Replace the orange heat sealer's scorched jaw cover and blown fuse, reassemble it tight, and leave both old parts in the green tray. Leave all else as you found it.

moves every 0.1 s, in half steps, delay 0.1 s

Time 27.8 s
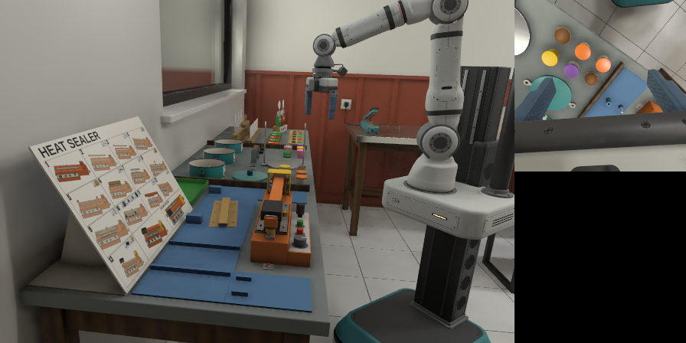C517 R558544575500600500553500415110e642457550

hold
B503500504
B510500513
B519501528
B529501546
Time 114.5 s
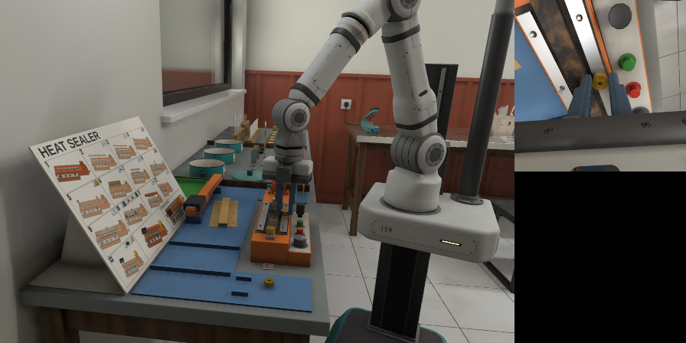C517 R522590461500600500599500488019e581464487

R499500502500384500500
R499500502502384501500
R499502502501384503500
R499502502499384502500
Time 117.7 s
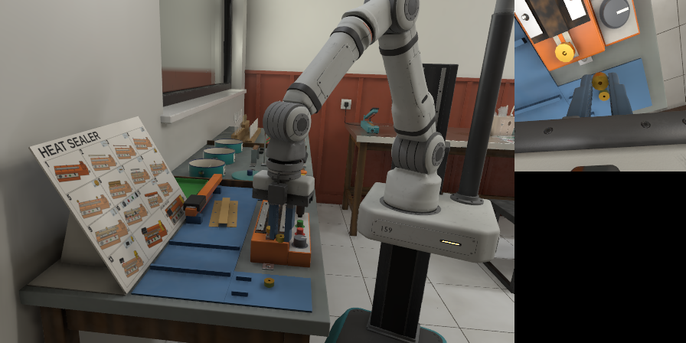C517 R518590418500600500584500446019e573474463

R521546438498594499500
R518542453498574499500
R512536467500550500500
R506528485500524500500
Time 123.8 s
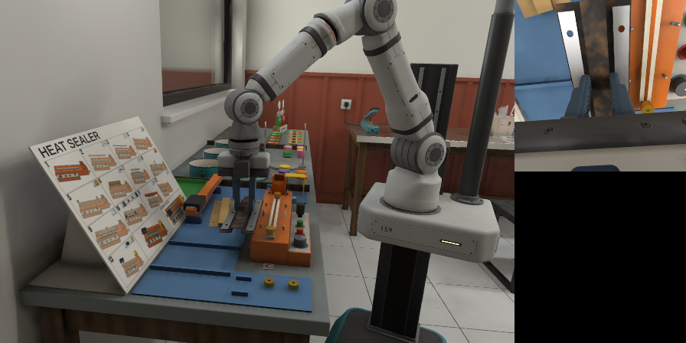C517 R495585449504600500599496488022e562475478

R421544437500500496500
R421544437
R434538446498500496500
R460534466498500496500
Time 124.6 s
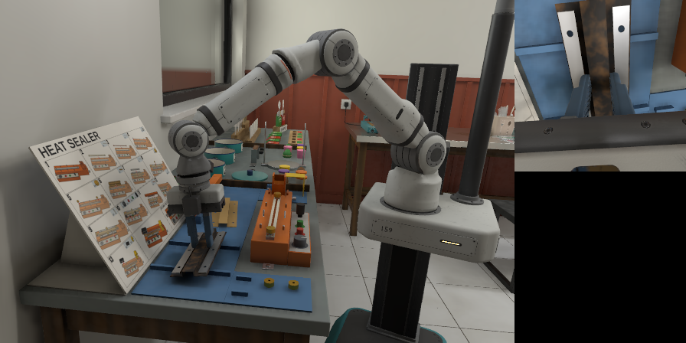C517 R475598434522598498597478489022e538504468

R493486501495500449500
R499490502497500468500
R503496502499500490500
R514496499501500507500
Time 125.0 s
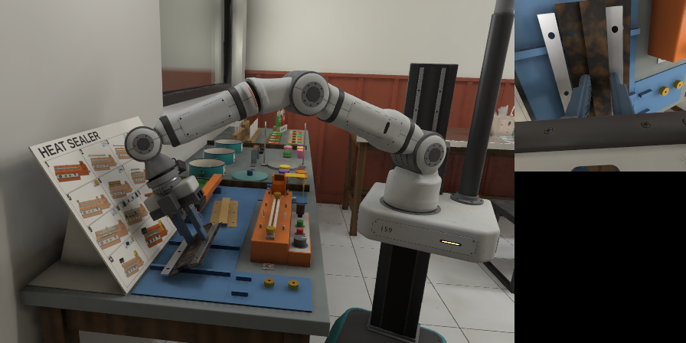C517 R474596434550587494586450490022e529519468

R523496497501500519500
R514498499504500541500
R498498503507500561500
R489496503508500571500
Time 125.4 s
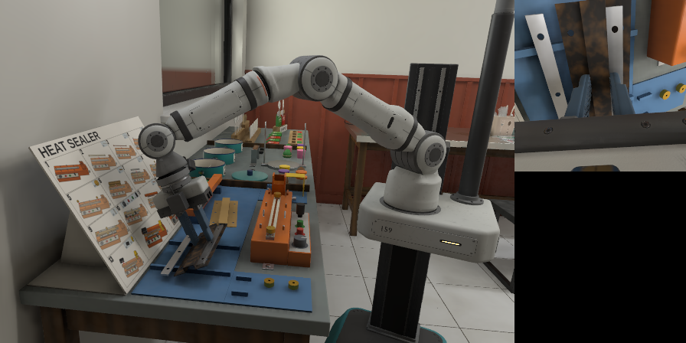C517 R476596434531595496595469489022e540500468

R485498503510500572500
R485498503509500574500
R487496502508500571500
R491496500505500560500
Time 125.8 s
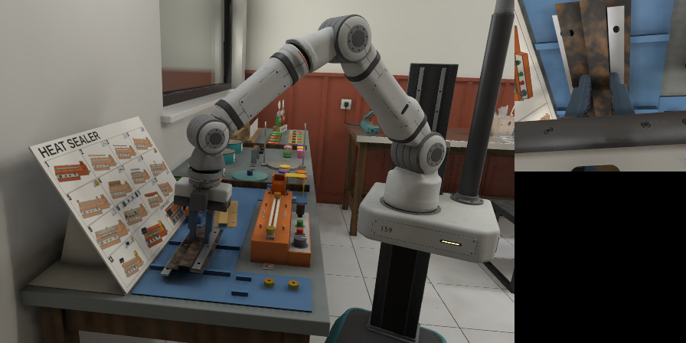C517 R473596435479598503597521489022e555485468

R490498497503500548500
R493500496501498531500
R498500499501498514500
R490498501
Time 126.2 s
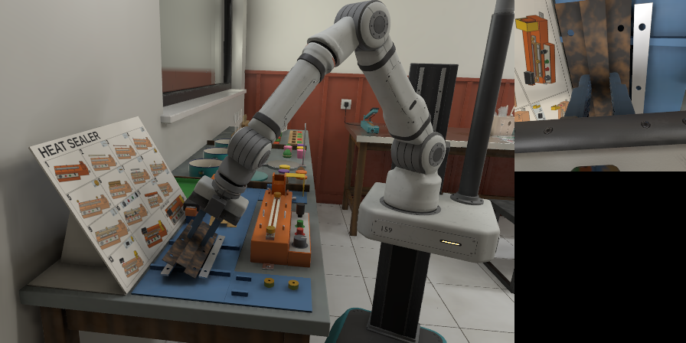C517 R472596434451587505586549490022e559482466

R476498502
R475500504
hold
R497498501
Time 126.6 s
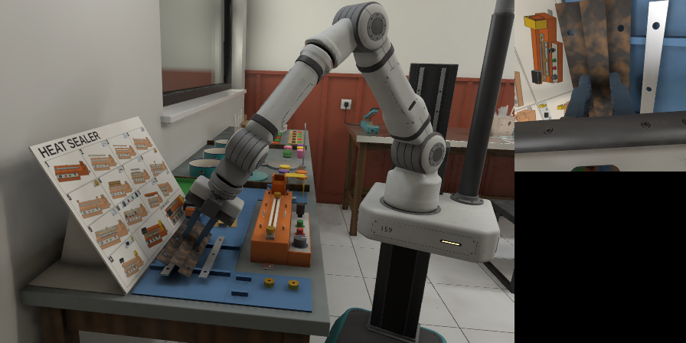C517 R468596435451587506586550490022e557483466

R500498500
hold
R500498504499502490500
R498494508499502474500
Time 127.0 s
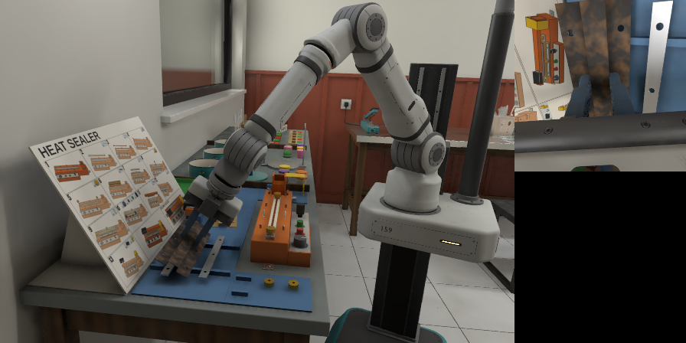C517 R468596435451587506586549490022e557483467

R500490509496500463500
R501488514494500453500
R503480536494500441500
R502472561492500440500
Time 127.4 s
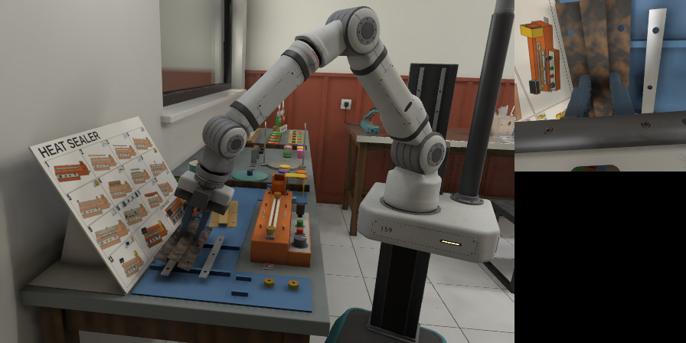C517 R468594438478597503597522488022e551487471

R504466594493498464500
R506470619498500487500
R506482630
R504494631
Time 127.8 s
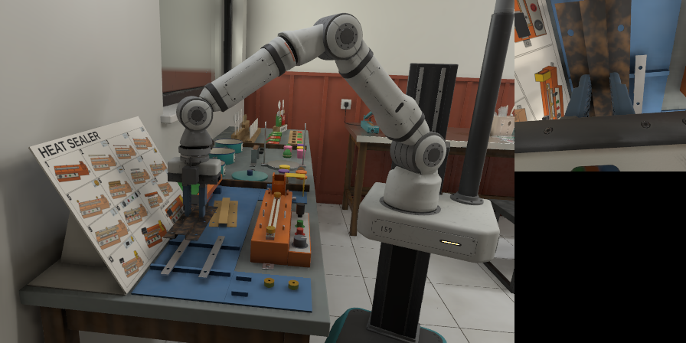C517 R470588458500600499599500488022e549485483

R504500631
R505500632
R504500631
R504500631
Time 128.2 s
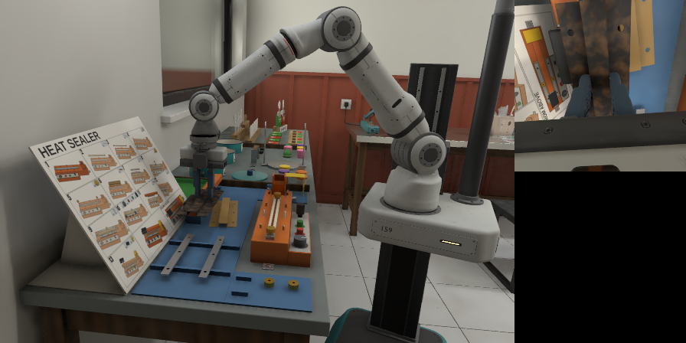C517 R471588486500600499599500488022e550481496

R504498631
R504500631
R503500628
R503502617
